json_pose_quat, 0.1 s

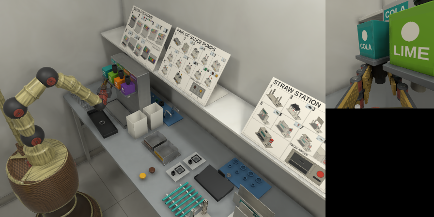R 664 206 229, 68 73 -2, 73 -68 0, 34. Base. Camera -65 -1351 1398, 47 60 -65, 78 -63 -2
{"arm": {"position": [0.664, 0.206, 0.229], "rotation": [0.278, -0.657, -0.284, -0.641], "gripper": 0.034}, "base": [0.000, 0.000, 0.000]}

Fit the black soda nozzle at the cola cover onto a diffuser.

{"arm": {"position": [0.663, 0.206, 0.230], "rotation": [0.248, -0.670, -0.245, -0.655], "gripper": 0.049}}
